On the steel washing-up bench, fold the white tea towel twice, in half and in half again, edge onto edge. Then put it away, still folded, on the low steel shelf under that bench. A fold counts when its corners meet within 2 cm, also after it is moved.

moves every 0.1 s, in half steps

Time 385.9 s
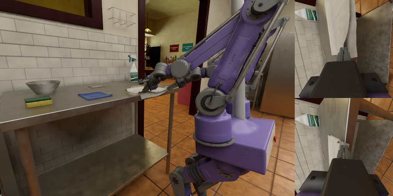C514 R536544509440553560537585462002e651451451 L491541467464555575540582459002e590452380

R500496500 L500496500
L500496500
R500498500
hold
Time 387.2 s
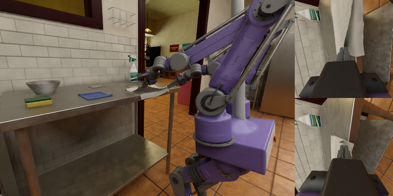C514 R537540508440553560537585462002e657453449 L490533468464555575540582459002e594454378

R502490497 L502488497
L501494498
hold
hold
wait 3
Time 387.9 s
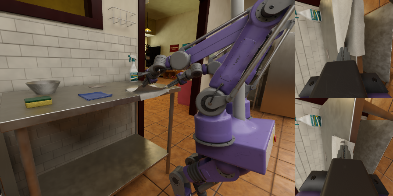C514 R537539508440553560537585462002e659454449 L490532467464555575540582459002e596455378

R502500497 L502512497
R506502495 L507526493
R507506493 L510530490
R506508495 L510526490
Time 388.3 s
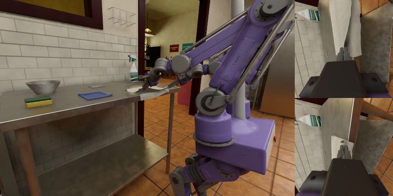C514 R538540507440553560537585462002e660454449 L492536466464555575540582459002e595454379

R503508495 L508522491
R503508495 L506518492
R503506495 L503512495
R502504497 L501508498
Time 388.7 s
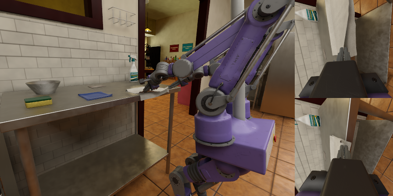C514 R539541506440553560537585462002e660454450 L493540464464555575540582459002e594454380

hold
L500500500
hold
hold
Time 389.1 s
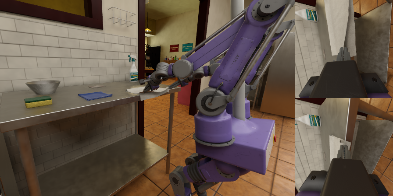C514 R539542506440553560537585462002e660454450 L493541464464555575540582459002e594454380

hold
R501506498 L503506499
R504510498500500500512 L505512496500500500510
L503510495
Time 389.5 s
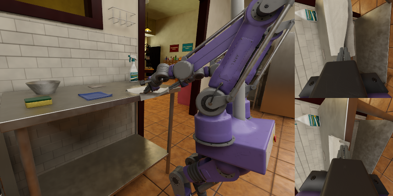C514 R539543505440553560537585462002e659454450 L494542464464555575540582459002e594454380

R501502498 L499504494
R501498498
R502498497500500500503 L498500496
R506498495 L491500489
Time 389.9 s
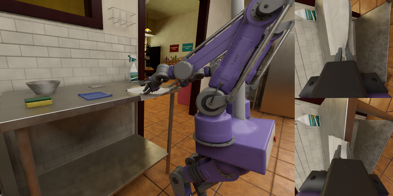C514 R540543505440553560537585462017e660454450 L493543463464555575540582459012e594453381

R508498491 L485500480
R508496491 L484500474
R506494492500500500503 L485500473500500500503
R503492492 L492496470
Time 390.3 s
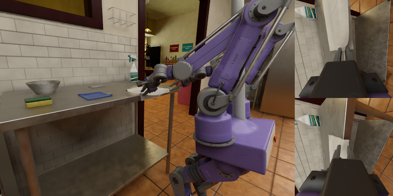C514 R541541503440553560537585462020e664456450 L490542457464555575540582459015e594453386

R502490494 L502494470500500500505
R502488494 L514488476
R500488493 L520484485
L516488491
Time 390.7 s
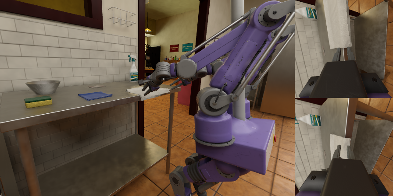C514 R541539501440553560537585462020e668458451 L493540452464555575540582459020e602456387

R498496499 L508494496
hold
L500498500
hold
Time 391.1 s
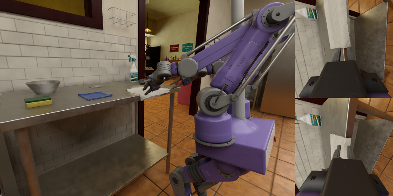C514 R541539501440553560537585462020e668458451 L493539452464555575540582459020e605458387

hold
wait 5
R487488505498500496495 L496486519496496499495
R470478511493500493489 L494476540488490499489
R456484518491500492500 L490482556486486500500
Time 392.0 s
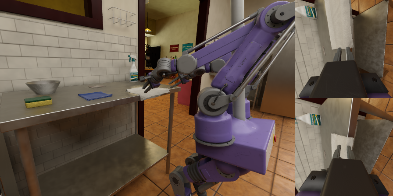C514 R539537502441555560538584461020e666457451 L493537455463557573542581458016e605459380

R444494524491500492492 L482492568484486501500
R433502529491500492500 L474502577484486501500
R430510534493500493495 L471508580487486501492
R433514536495500494500 L469510576492490502500
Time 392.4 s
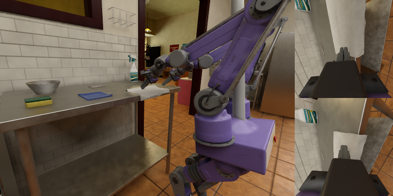C514 R524536509445563556544578455000e647450453 L488536472455566560546575453000e586453372

R440514534 L469514566494494501500
R452518527 L475522551
R466524520 L480526535
R482524512 L487524518
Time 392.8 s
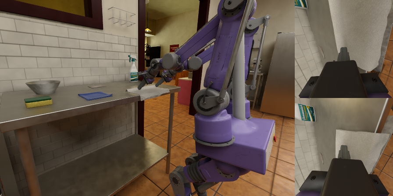C514 R514541515446564555545577455000e632449457 L482541484453567557547574452000e572449382

R494520505 L495522507
R497512505 L495514504
R494504505 L490504510
R492502509 L485502514
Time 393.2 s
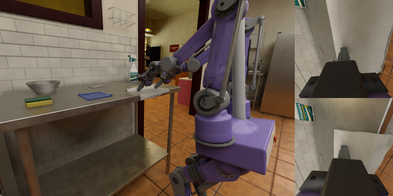C514 R512543516446564555545577455000e628449459 L480543486453567558547574453000e568448386

R490502510 L485502514
R494500505 L493500507
R499496502 L497496501
R502484497 L502482497
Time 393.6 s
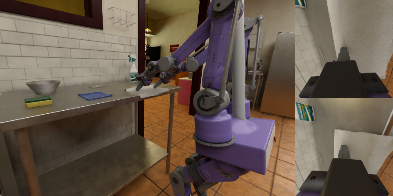C514 R511543518446564555545577455000e627449459 L479543488453567558547574452000e567448388

R509470494500500500510 L506468492500500500510
R525466485501500503508 L515466474504504501508
R542470478504500505510 L524470458509506501510
R557476474507500507500 L533476445512508504500
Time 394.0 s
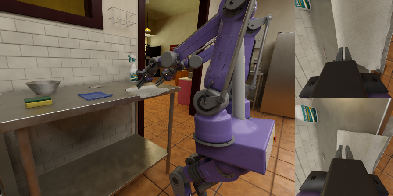C514 R515537516445563555544577455010e637449456 L481537484454566560546575453006e575449380

R567482471509500508510 L537482436514510505513
R570488469509500508500 L536486430517512504500
R569492467509500508507 L535492429517512504507
R563504468507500507500 L532506432517510504500
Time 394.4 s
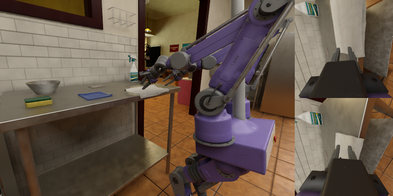C514 R531533508441555559539583461026e657453451 L490533467458556571540582459026e595455374

R556520468507500507504 L531520438514510505504
R542528475507502505500 L523530450509508504500
R528530481 L516532463506506502500
R515522489502500501500 L508522479
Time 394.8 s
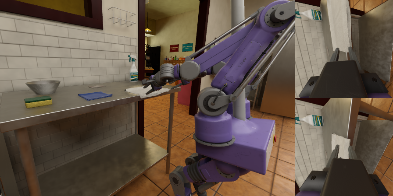C514 R541539502440551562535586464030e667457452 L495539456461549578535586464030e604458382

R509512494 L502512490
L502506497500500500500
L501502498
hold
